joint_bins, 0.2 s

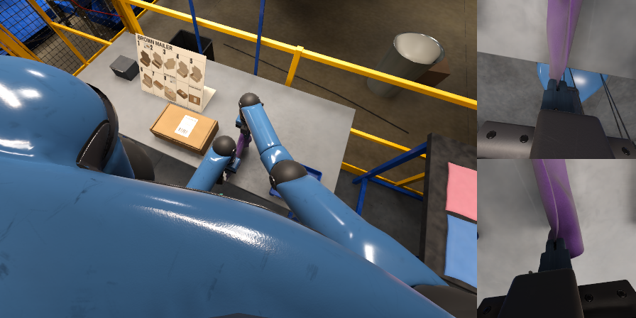R joints -42 42 45 0 -87 -137, 513 177 132, -1 -1 -100, 0 100 -1, 2. L joints -9 -18 125 0 -107 9, 316 179 135, 0 -1 -100, 0 -100 1, 2. Torso joints 774. Base. Camera 87 27 896, 36 16 -92, 42 -91 0

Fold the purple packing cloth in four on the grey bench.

128 133 118 128 132 128 0 131 129 126 129 128 125 0 128 128 128 128
